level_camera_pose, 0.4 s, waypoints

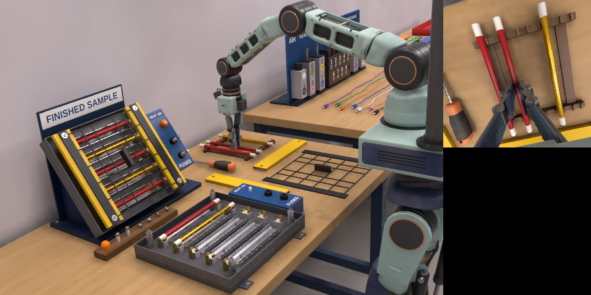R -7 680 1814, 0 100 0, 59 0 81, 12. Base. Camera 714, -3 36 93, 100 8 0
R498670704500600500559500581012 B500500500

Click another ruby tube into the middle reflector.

R499668703500600500559500581001
